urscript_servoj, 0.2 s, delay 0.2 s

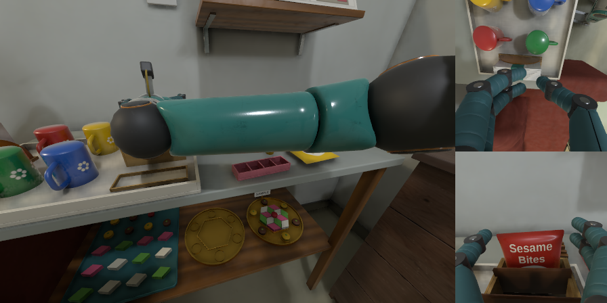R joints 81 13 -75 85 147 70 5, 603 166 122, 95 30 -1, 30 -95 -3, 106, tips 0 -62 145, 12 61 147, -12 61 147. L joints 65 101 -28 111 104 -97 48, 419 401 206, 1 0 -100, -97 -24 -1, 13, tips 0 16 146, 12 -14 147, -12 -14 147. Torso joints 415. Base. Head -2 28. Camera 192 -3 193, 88 -3 -47, -3 -100 0
servoj([1.4111, 0.2201, -1.3036, 1.4782, 2.5698, 1.2294, 0.0883]) # right
rq_move(41) # right
set_thumb([0.000, -0.062, 0.145]) # right
set_index([0.012, 0.061, 0.147]) # right
set_middle([-0.012, 0.061, 0.147]) # right
servoj([1.1266, 1.7594, -0.4855, 1.9448, 1.8212, -1.6900, 0.8448]) # left
rq_move(229) # left
set_thumb([0.000, 0.016, 0.146]) # left
set_index([0.012, -0.014, 0.147]) # left
set_middle([-0.012, -0.014, 0.147]) # left
set_torso([0.415])
set_base([0.000, 0.000, 0.0000])
set_head([-0.0344, 0.4891])

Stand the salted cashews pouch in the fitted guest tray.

servoj([1.4433, 0.2540, -1.2294, 1.6240, 2.6473, 1.2999, -0.0432]) # right
servoj([1.1277, 1.7596, -0.4849, 1.9447, 1.8216, -1.6910, 0.8451]) # left
